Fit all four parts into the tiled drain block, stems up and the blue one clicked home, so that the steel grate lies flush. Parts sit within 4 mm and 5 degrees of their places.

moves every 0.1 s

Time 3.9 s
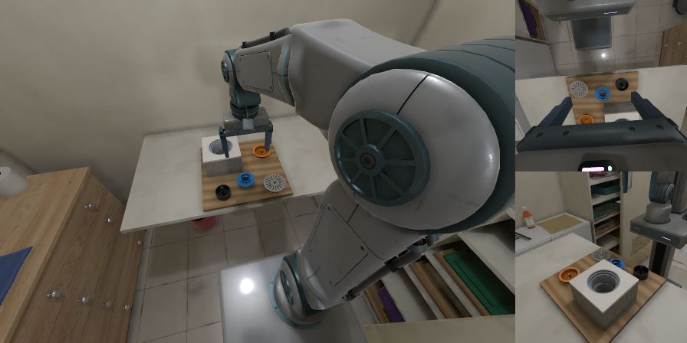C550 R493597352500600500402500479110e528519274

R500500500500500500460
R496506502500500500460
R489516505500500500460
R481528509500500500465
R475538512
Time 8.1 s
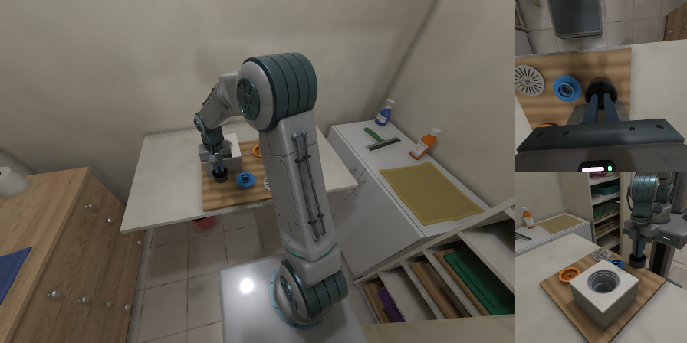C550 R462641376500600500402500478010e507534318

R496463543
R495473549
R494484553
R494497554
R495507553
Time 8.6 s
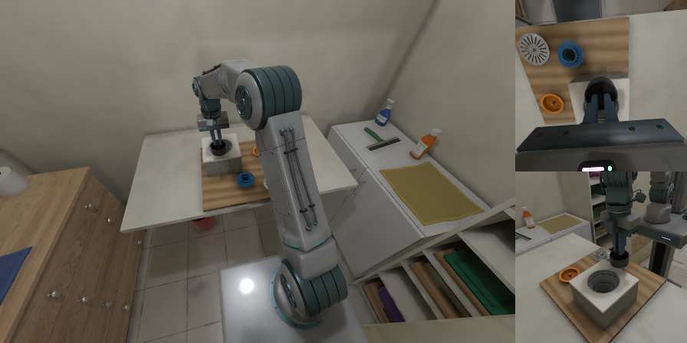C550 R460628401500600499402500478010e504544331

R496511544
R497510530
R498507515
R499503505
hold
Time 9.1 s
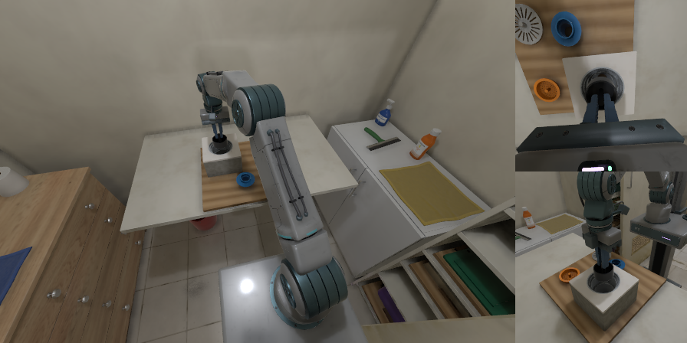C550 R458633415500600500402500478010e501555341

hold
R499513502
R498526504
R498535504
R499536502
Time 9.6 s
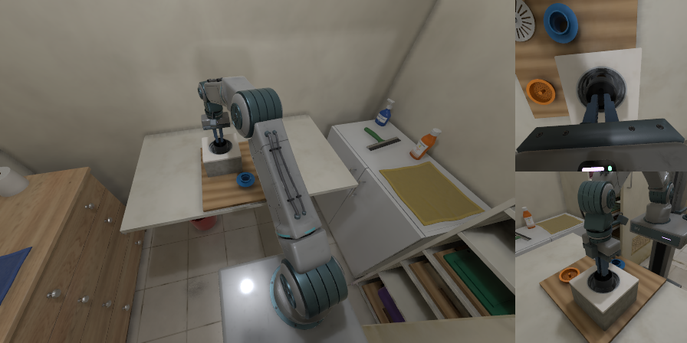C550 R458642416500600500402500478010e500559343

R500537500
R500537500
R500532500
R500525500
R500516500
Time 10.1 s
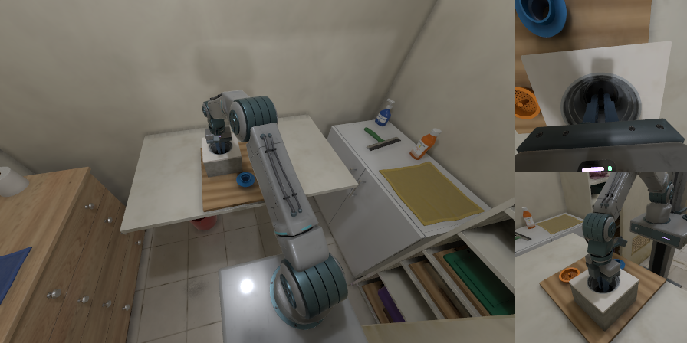C550 R457659417500600500402500478010e498565347

R500510500
R500505500
hold
hold
R501501500500500500534
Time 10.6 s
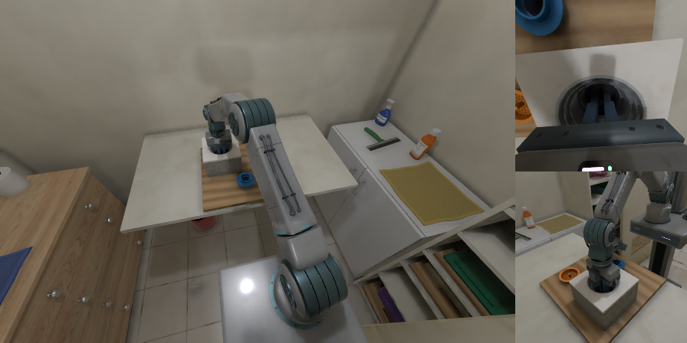C550 R457662417500600500402500478010e497566348

hold
hold
R500499500
R500492500
R500479500
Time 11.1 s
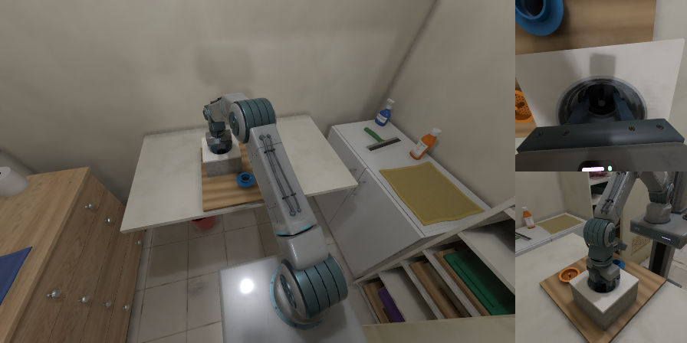C550 R458661417500600500402500478044e498566348

R501465498
R504454495
R512455487
R523466475
R531483465
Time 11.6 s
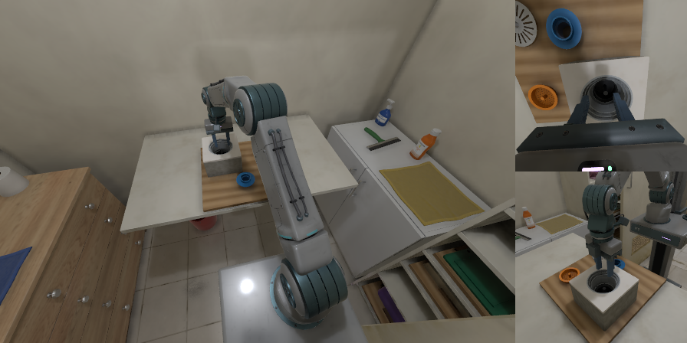C550 R463641411500600500402500478044e503552339

R534499461
R535513461e523473477
R533522462
R531526464
R529529467
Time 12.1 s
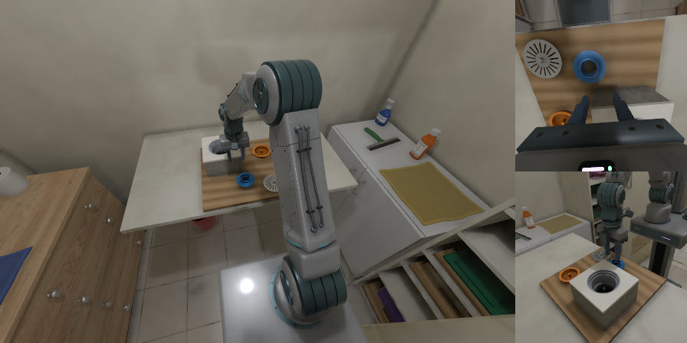C550 R480648391500600500402500478044e513538327

R524525474
R516518483
R508510490
hold
hold
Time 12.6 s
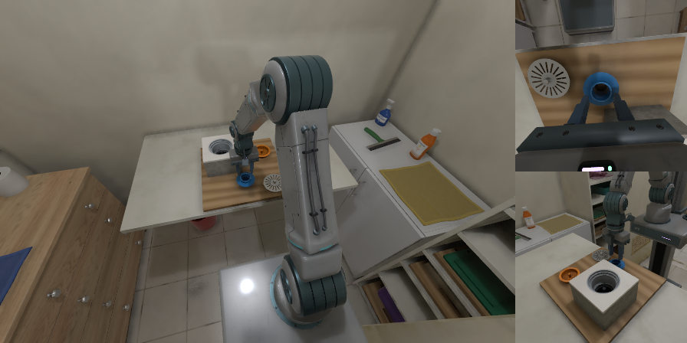C550 R488657382500600500402500478044e516537326

hold
hold
R500509500500500500526
R500517500
R500522500
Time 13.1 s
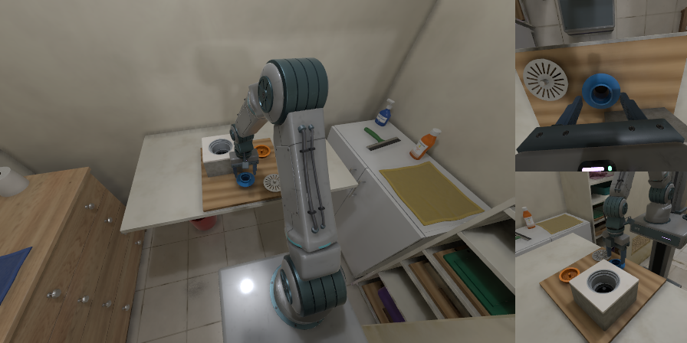C550 R487661382500600500402500478070e515538328

R500520500
R500515500
R500509500
R500504500
hold
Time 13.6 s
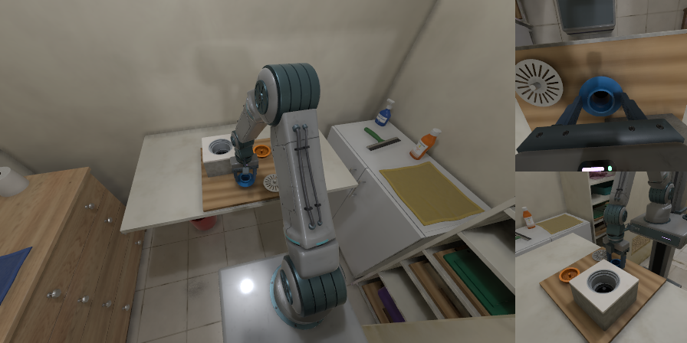C550 R487667382500600500402500478070e513541332

R500500500
hold
R500500500500500500460
R500500500500500500460
R500500500500500500460
R500500500500500500490
R500498500500500500490
R500488500500500500490
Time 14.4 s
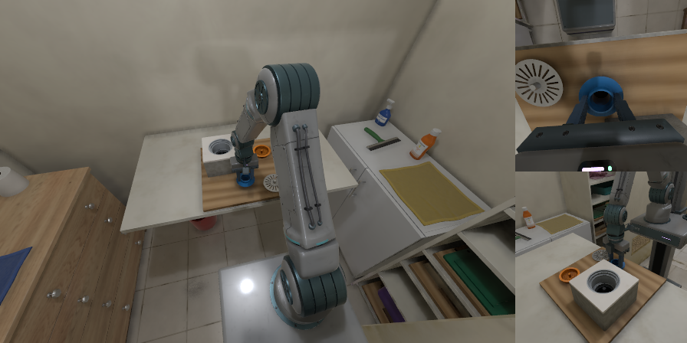C550 R487667382500600500402500478047e513541331

R500474501
R500460501
R498453502
R495450505
R492451509
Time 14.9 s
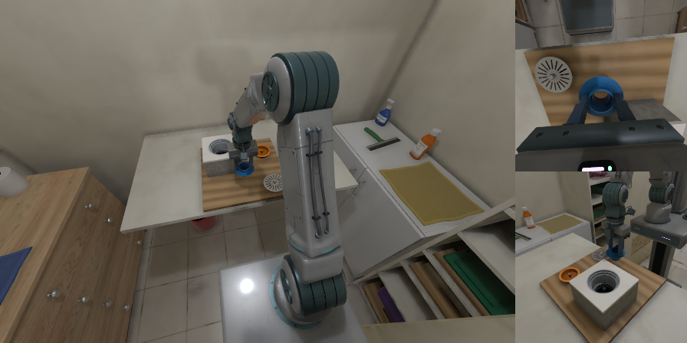C550 R486647384500600500402500478047e516534321

R486456517
R479465524
R472479532
R468491536
R467501538
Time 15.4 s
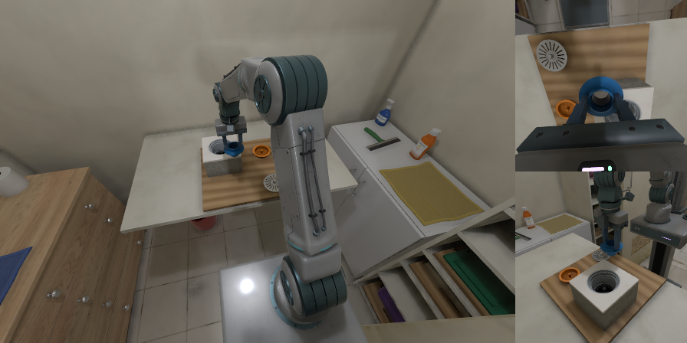C550 R475631397500600500402500478047e512538326

R467506538
R468509537
R471510534
R478508525
R486505515
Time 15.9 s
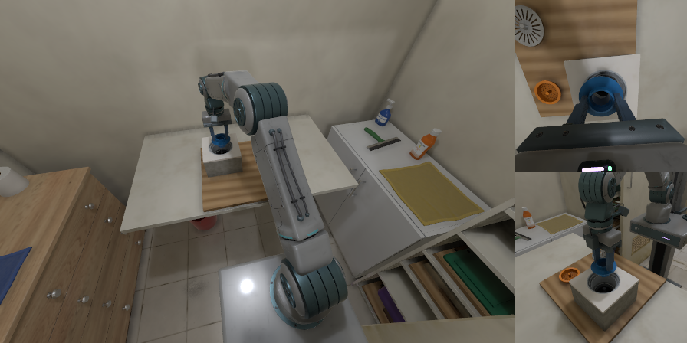C550 R459635415500600500402500478047e502555341

R494502507
hold
hold
hold
R500510499
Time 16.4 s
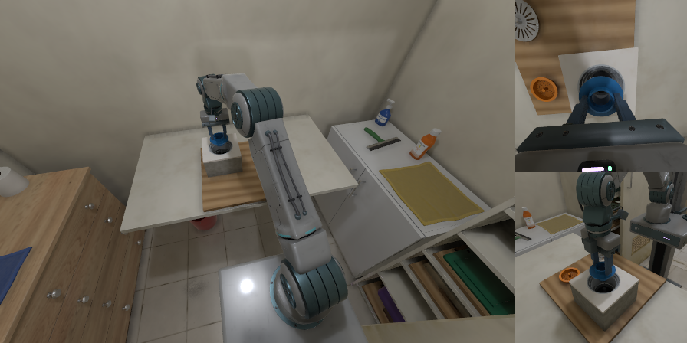C550 R458636417500600500402500478047e500557343

R500522499
R500528500
R500527500
R500526500
R500527500
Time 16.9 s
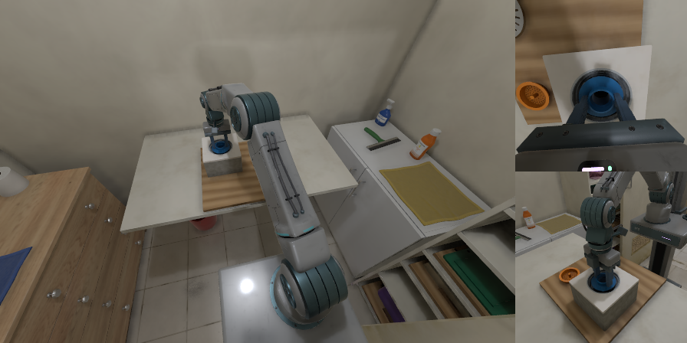C550 R457650417500600500402500478047e499561345

R500524500
R500519500
R501515500
R500512500
R500510500
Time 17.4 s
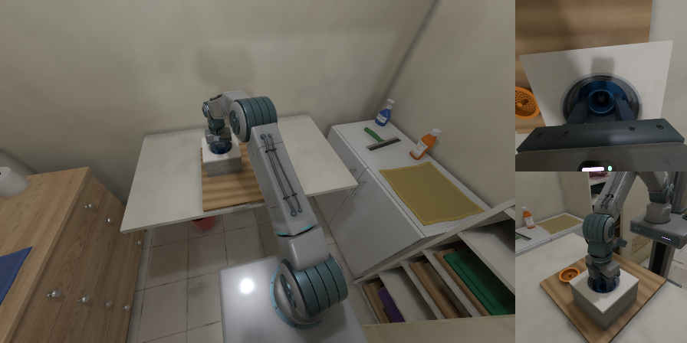C550 R457659417500600500402500478047e498565347

R500509500
R501508500
R501511500
R501513500
R500514500
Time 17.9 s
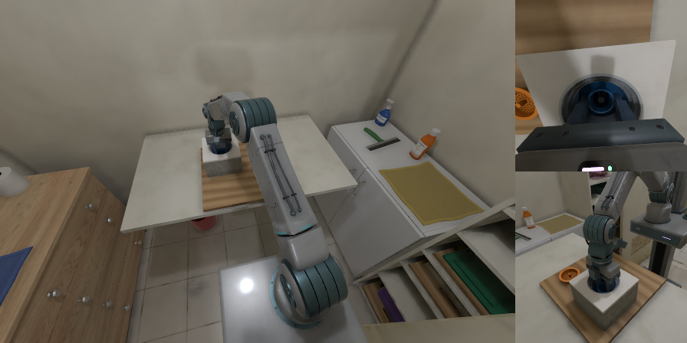C550 R457660418500600501402500478047e497566349

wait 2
R501517500
R501519500
R501521500
R501523499
hold
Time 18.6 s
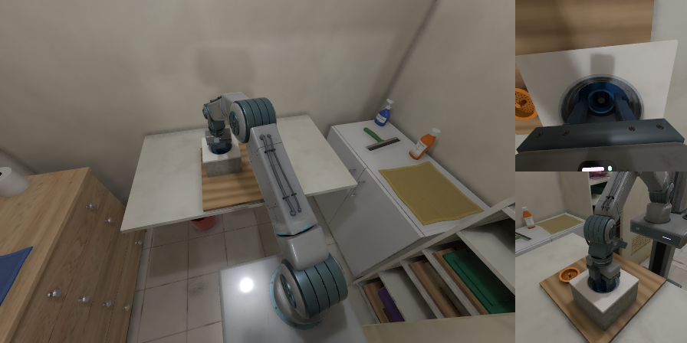C550 R457660418500600501402500478047e497566349

hold
R500513500
R500506500
R500501500
R500498500
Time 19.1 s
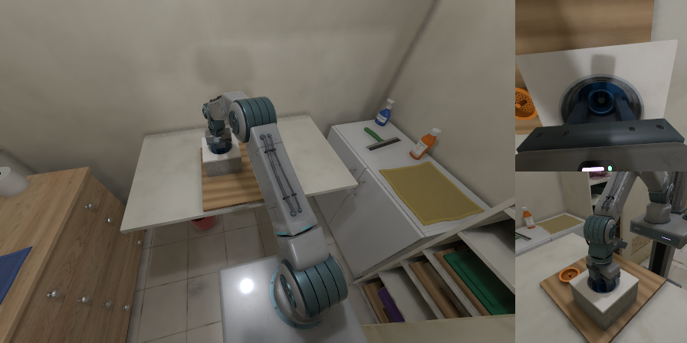C550 R457660417500600501402500478047e498565348

R500497500
hold
hold
R500500500500500500500
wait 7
R500500500500500500510
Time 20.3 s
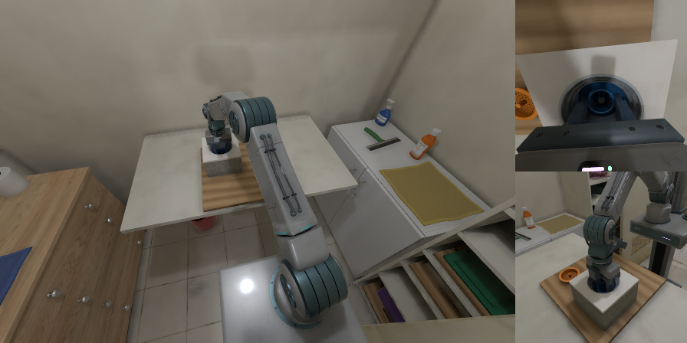C550 R457660417500600501402500478047e498565347

R500500500500500500505
hold
hold
R500497500
R500485500
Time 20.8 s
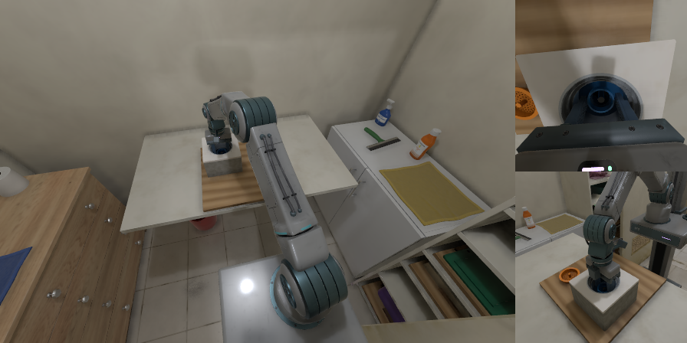C550 R457659417500600500402500478052e498565347

R501470499
R501457499
R502451500
R504449502499500500500
R508450503
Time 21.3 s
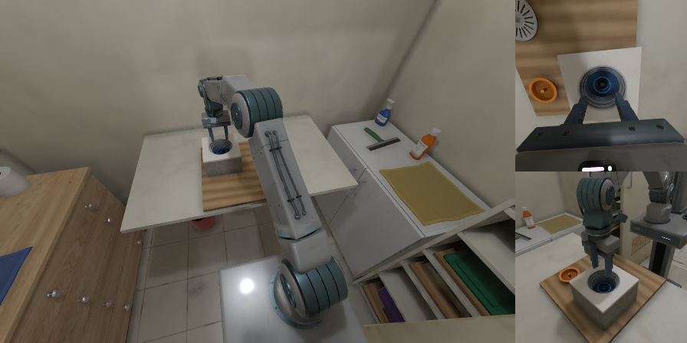C550 R459635417500600500402500478052e500557343

R518458506
R528471509
R536497512
R539520513
R539534513500500500500
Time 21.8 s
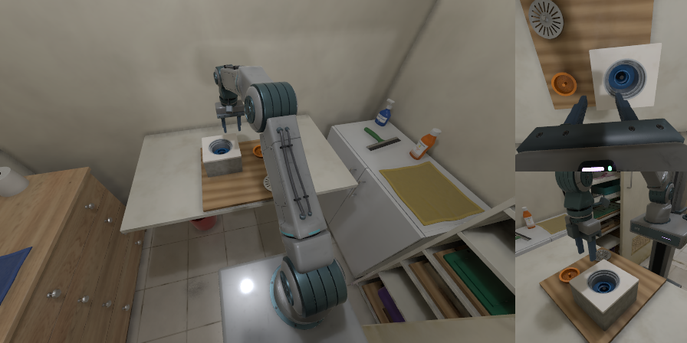C550 R475631422500600500402500478052e508554343

R537536513
R535537512
R535537512
R535537512
R536535512
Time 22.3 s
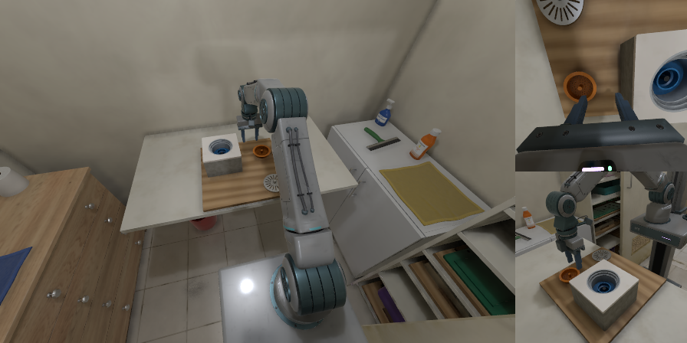C550 R494651429500600500402500478052e516560349

R536534512
R533530511
R524521508
R515512505
R506504503
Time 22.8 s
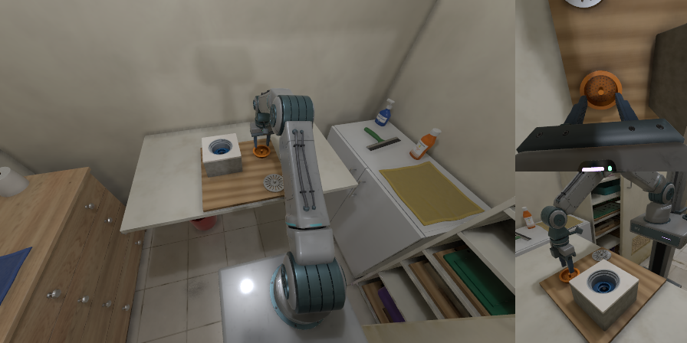C550 R507662433500600500402500478052e522567355

R502501501
hold
hold
R500509499500500500482
R499518499
R499523499
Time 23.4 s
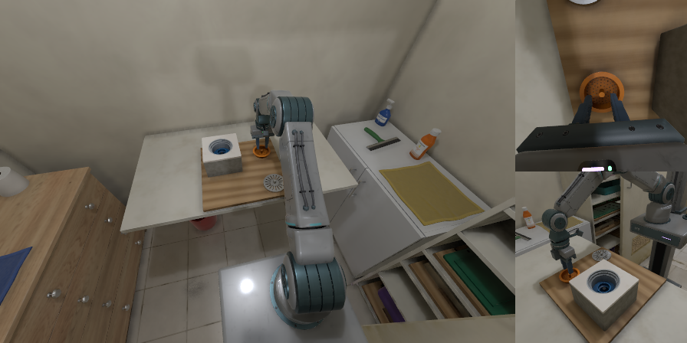C550 R507666433500600500402500478034e522569356

R499520500
R500516499
R500510500
R500504500
hold
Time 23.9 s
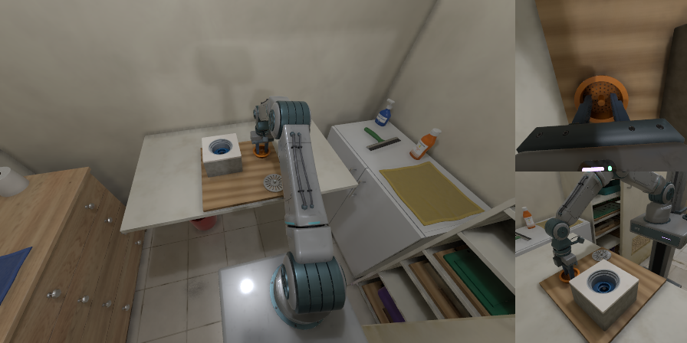C550 R506673433500600500402500478034e522573358

hold
R500500500500500500466
hold
hold
hold
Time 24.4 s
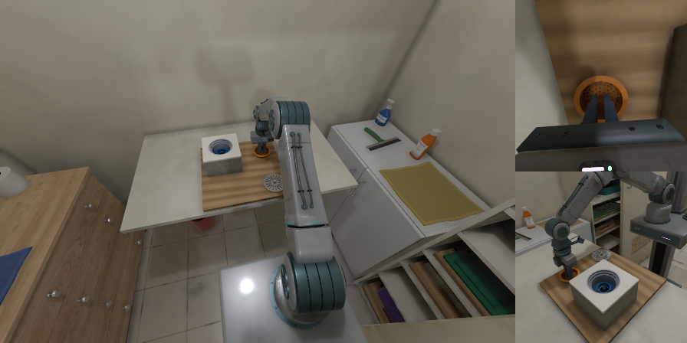C550 R506673433500600500402500478010e522573358

R500494499
R499482499
R496468499
R492457497
R485454495
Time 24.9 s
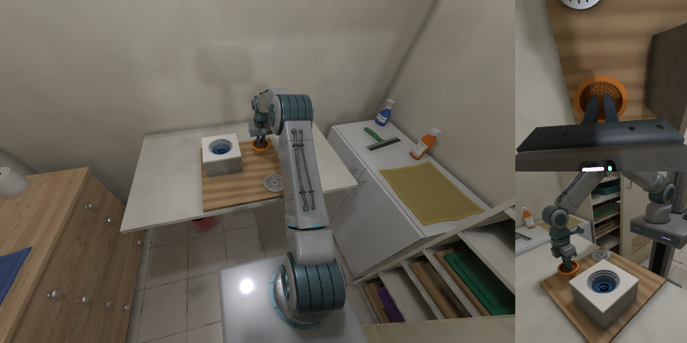C550 R504659432500600500402500478010e521566354

R478456492
R471461490
R466467488
R460475487
R456482486
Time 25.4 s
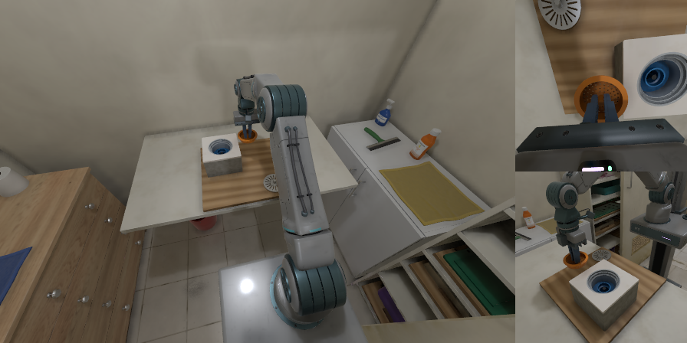C550 R487641426500600500402500478010e514557347

R454489485
R453495484
R453501484
R455505485
R463506488
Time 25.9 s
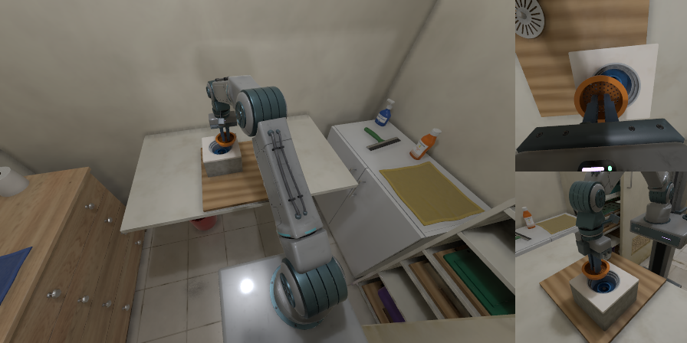C550 R463641418500600500402500478010e503557344

R475505491
R487503495
R495501499
hold
R500500500
hold
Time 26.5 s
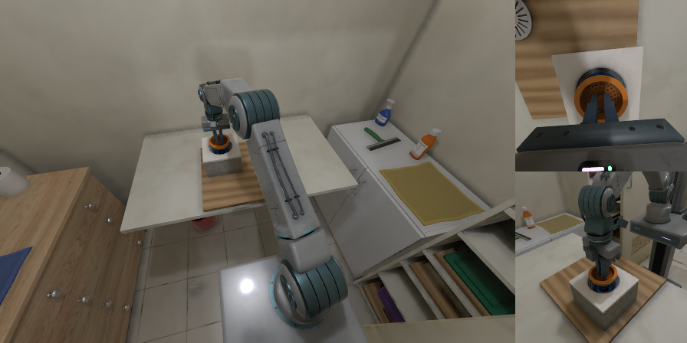C550 R457642417500600500402500478010e499559343

R501504500
R501512500
R500518500
R500520500
R500519499
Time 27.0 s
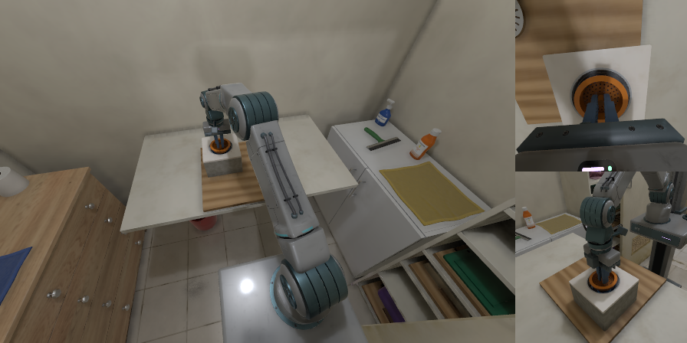C550 R457650417500600500402500478010e498561345

R501517499
R500513500e502505505
R500509500
hold
R501501500
hold
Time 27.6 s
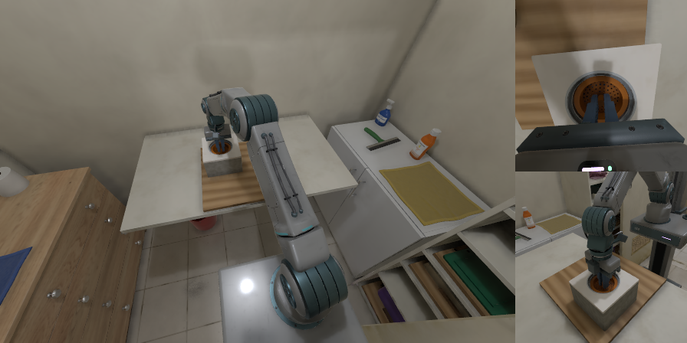C550 R457654417500600500402500478010e498563346

hold
R500500500
hold
hold
hold
R500500500500500500526
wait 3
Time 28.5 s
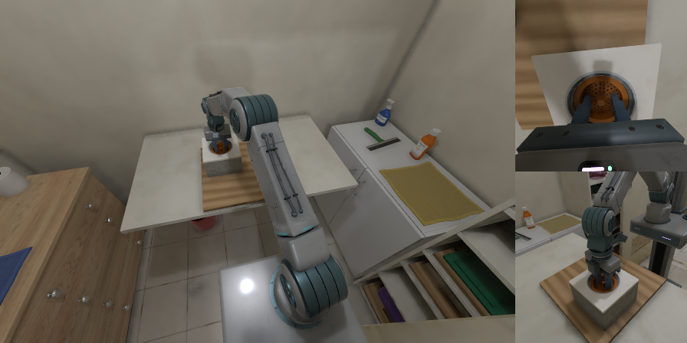C550 R457654417500600500402500478036e498563346

R501495500
R501484500
R507473497
R519467490
R532470483
